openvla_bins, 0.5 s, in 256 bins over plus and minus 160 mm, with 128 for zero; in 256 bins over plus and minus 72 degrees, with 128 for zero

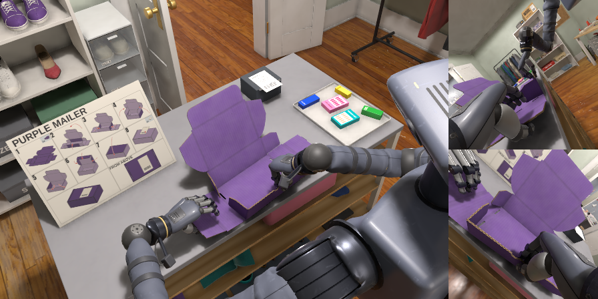R 170 108 1168, 9 68 73, -66 -51 55, 0, tips 14 36 124, 21 48 125, 3 48 122, -13 47 121, -28 49 110. L -46 202 1110, 52 28 81, -60 79 12, 48, tips 15 -15 124, 21 -78 126, 4 -77 125, -13 -78 122, -27 -80 110. Base. Camera 988, -8 -68 -73

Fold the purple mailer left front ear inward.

129 132 132 128 128 128 0 129 128 128 128 128 128 128 130 128 128 128 128 128 128 128 140 105 114 121 127 142 123 129 127 128 128 128 128 128 128 128 128 128 128 128 128 128 128 128 128
